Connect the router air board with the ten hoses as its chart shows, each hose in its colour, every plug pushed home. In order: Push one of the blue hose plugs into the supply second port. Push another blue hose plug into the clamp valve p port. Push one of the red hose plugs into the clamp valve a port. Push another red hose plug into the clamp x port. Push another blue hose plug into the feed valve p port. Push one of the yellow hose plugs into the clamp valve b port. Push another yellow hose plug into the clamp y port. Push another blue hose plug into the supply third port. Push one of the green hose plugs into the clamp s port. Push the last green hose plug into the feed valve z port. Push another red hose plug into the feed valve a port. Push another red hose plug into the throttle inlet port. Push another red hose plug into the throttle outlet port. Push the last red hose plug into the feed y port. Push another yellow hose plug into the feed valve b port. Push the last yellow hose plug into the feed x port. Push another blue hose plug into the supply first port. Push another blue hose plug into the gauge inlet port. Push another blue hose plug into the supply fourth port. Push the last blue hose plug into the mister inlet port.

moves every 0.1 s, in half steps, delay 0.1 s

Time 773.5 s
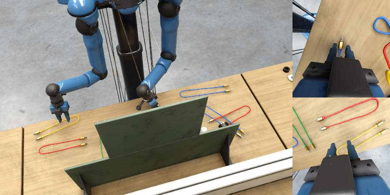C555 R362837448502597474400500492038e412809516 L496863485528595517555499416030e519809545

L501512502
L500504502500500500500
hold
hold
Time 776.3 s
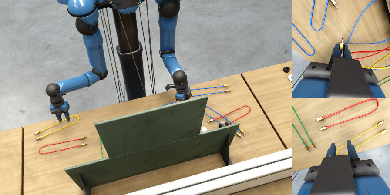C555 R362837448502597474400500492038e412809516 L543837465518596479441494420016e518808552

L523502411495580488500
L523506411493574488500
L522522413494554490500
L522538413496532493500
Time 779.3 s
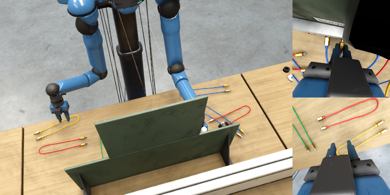C555 R362837448502597474400500492038e412809516 L558853415509593466403500474016e529802512

hold
L502498492
hold
L503498486
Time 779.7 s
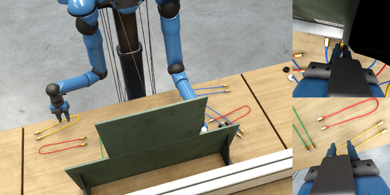C555 R362837448502597474400500492038e412809516 L558853415509593465403500474016e529802512

L505496479496500499500
L506496475494500499500
L507494471
L508494469
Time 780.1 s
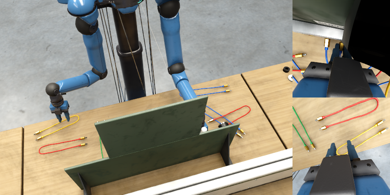C555 R362837449502597474400500492038e412809516 L558853413509593465403500474016e530801510

L506494475
hold
L506496475
L504498483494500499500
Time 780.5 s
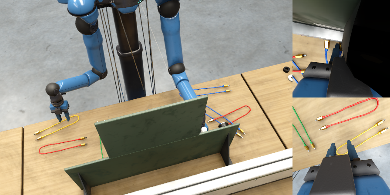C555 R361836449502597474400500492038e412809516 L558853413509594466403500474016e530800509

L502500490496500499500
L502500492
hold
hold
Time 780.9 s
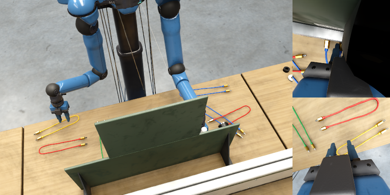C555 R362837448502597474400500492038e412809516 L558853413509594466403500474016e530801510

L500500498498500500500
L497500503500500500500
L497500505
hold
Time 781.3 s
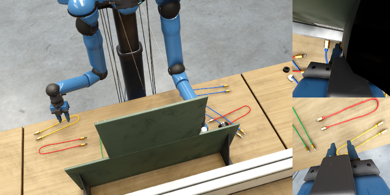C555 R362837448502597474400500492038e412809516 L558853413509593465403500474016e529801510

hold
hold
L500500500
L501500496500500500511
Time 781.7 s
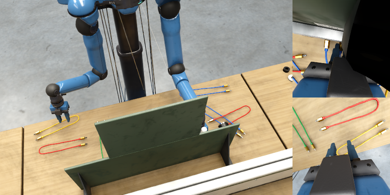C555 R362837448502597474400500492038e412809516 L558853413509593465403500474016e529801511

L501500496
L501500496
hold
R502500499500502500500 L500500500
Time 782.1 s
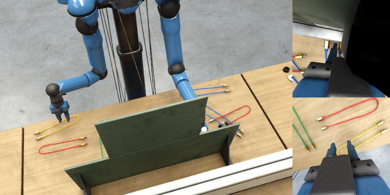C555 R362837448502597474400500492038e412809516 L558853413509593465403500474027e530801510

R506502501500512498500 L499492506
R512504503503524495500 L497482514
R524508504506544491500 L493464527
R534512505509564488500 L490450541
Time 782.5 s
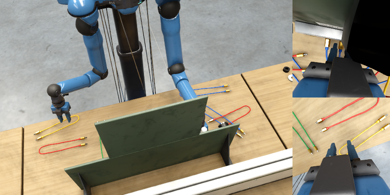C555 R364838448501597476400503506038e413809517 L558850415509593465403500474027e529801511

R540516506510574486500 L489446559
R542516507509578488500 L493446577502500500511
R540514506509580490500 L513458596502498500500
R540516506507580489500 L534474608504496501500
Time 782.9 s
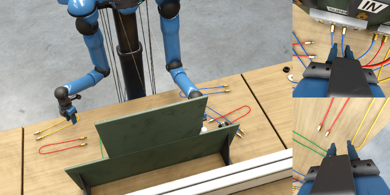C555 R372841449498599483420509559038e416809521 L556838429509593465403500474027e527805521

R542516507506580491500 L553490615506494501500
R542514507508580494500 L565500618506494501500
R542512507507582496500 L569504619506492501500
R542510507505582495500 L569502619506492501500
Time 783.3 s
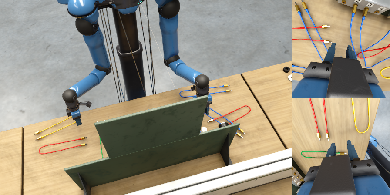C555 R381844450496599491469508595038e418809524 L568836455510594468405500470038e524808536

R540506506505582497500 L570502621506492501500
R540504506504582499500 L570502621506492501500
R542510505504580499500 L569502619506492501500
R542516505504580501500 L569502619506492501500
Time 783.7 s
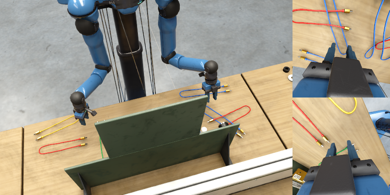C555 R391846452493600498531504595038e417808527 L583836481510595472407499464038e520809544

R540520504503582503500 L567502616506494500500
R540522506503582505500 L563502607506494500500
R540522506502578507500 L548502580506494500500
R538520506502572507500 L532502552
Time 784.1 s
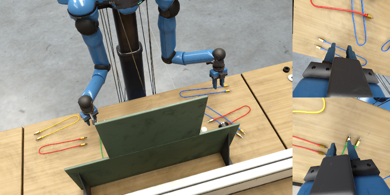C555 R400851453491599505580504560038e416808527 L597836504510596475408500460038e520809545

R526514503501554504500 L516502527502498500500
R514508502501534504500
R508504502500516502500
R504502501500506500500
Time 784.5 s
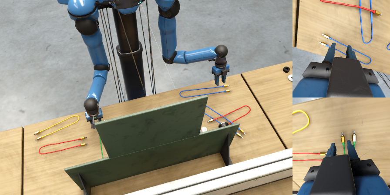C555 R405854454489599510596508528038e415808527 L599837509510597476409500459038e522809544

R500500500
hold
hold
R500510500506502500492
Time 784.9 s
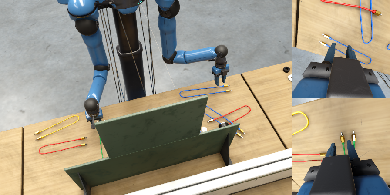C555 R405854454490599510596507527038e415808526 L599837509510597476409500459038e522809544

R500522498513504499500
R503532497519504499500
R503540497521506497500
R500538498519506497500
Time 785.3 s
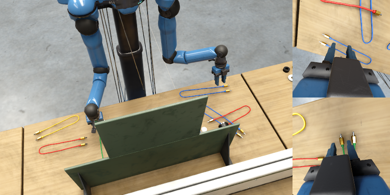C555 R405859453491597521597504525030e415809522 L599837509510597476409500459038e522809544

R500532500515502498500
R501522502509500498500
R501512502504500499500
hold
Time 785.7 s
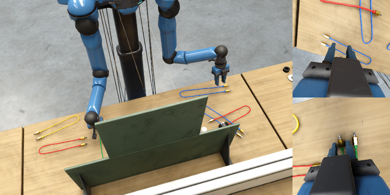C555 R405866453493595531597500523030e414809515 L599837509510597477409500459038e522809544

hold
hold
R500502502500500500470
L500498500
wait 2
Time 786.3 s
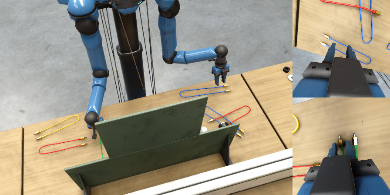C555 R405866453493595531597500523025e414809515 L599837509510597477409500459038e522809544

hold
hold
R502502500
hold
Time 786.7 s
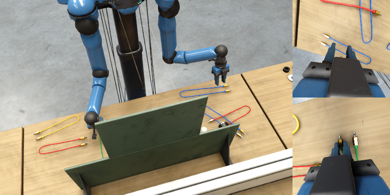C555 R405866453493595531597500523016e414809515 L599837509510597477409500459038e522809544

hold
hold
hold
R500490500494500500500
R500478498490496499500
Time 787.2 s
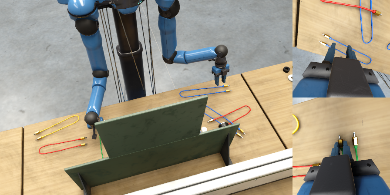C555 R405866453493595531597500523016e414809515 L599837509510597477409500459038e522809544

R501464496486484497500
R501456496483470494500
R503462497488450489500
R505470497493430486500
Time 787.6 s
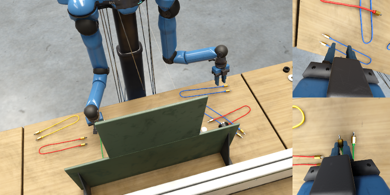C555 R406857452492598518589499545016e415809521 L599837509510597477409500459038e522809544

R507478498496420484500
R507480498498416485500
R507480498499416487500
R507480498497414489500
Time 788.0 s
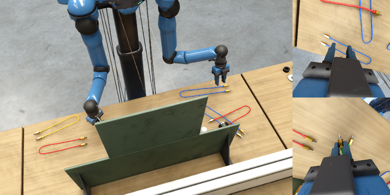C555 R407853452494599512552493585016e415809523 L599837509510597477409500459038e522809544

R506480500497414489500
R506478500496414491500
R507478498496414493500
R507480498498416493500
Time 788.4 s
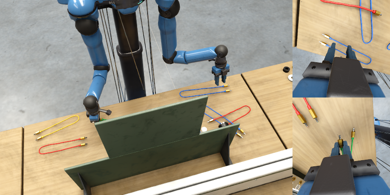C555 R409848452495600505488494599016e415808526 L599837509510597477409500459038e522809544

R507480498497416495500
R507480498495414497500
R506480500495414497500
R506478500494414499500
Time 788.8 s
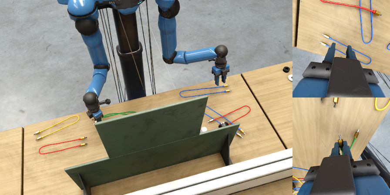C555 R410844451497600499430498572016e415808528 L599837509510597477409500459038e522809544

R507480498494414500500
R507480498493414502500
R507478498493414502500
R506480500493414504500
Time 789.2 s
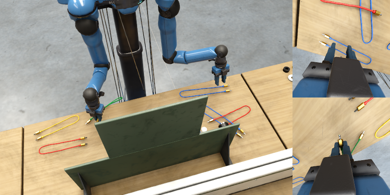C555 R412839451499600493401500514016e415808529 L599837509510597477409500459038e522809544

R506480500492414506500
R507478498492414508500
R507478498492414508500
R507480498491416510500
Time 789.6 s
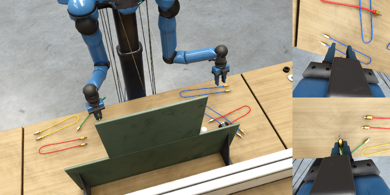C555 R413834450501599487413494451016e415808531 L599837509510597477409500459038e522809544

R507480498491416512500
R507478498490416514500
R506478500490416514500
R507478498488416514500
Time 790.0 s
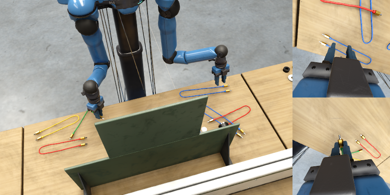C555 R415830450502598481461483410016e415808533 L599837509510597477409500459038e522809544

R506480493488416515500
R507480489489416520500
R506478483489416520500
R508478477487416519500
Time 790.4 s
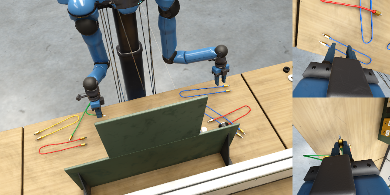C555 R416825448504597474525474407016e415808533 L599837509510597476409500459038e522809544

R508478475486418521500
R508478475486418523500
R508478475485418525500
R510478476485424525500
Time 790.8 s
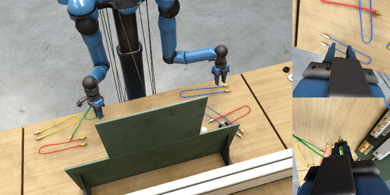C555 R418820443507594468579475444016e415808529 L599837509510597477409500459038e522809544

R519474476488442515500
R534468474490466498500
R554460466496506474500
R572450461506540454500
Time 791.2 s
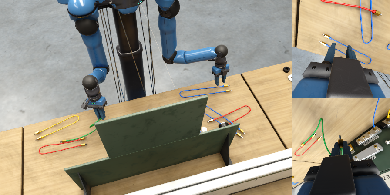C555 R424814437514592463594476476016e414809524 L599837509510597476409500459038e522809544

R583446466513556441500
R585446476519562435500
R584444485527562435500
R583442490533560436500
